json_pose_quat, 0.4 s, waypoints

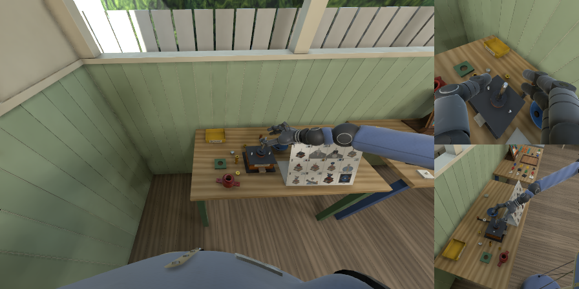R 765 -220 1025, 58 55 -60, 76 -63 15, 62, tips 0 -43 176, 15 41 178, -15 42 178. Base. Camera 133 -1 1613, 67 8 -74, 11 -99 -1
{"arm": {"position": [0.765, -0.220, 1.025], "rotation": [0.127, -0.795, -0.409, -0.430], "gripper": 0.062, "thumb": [0.000, -0.043, 0.176], "index": [0.015, 0.041, 0.178], "middle": [-0.015, 0.042, 0.178]}, "base": [0.000, 0.000, 0.000]}

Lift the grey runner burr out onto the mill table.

{"arm": {"position": [0.764, -0.218, 0.915], "rotation": [0.126, -0.793, -0.406, -0.437], "index": [0.015, 0.042, 0.178]}, "base": [0.000, 0.000, -0.001]}
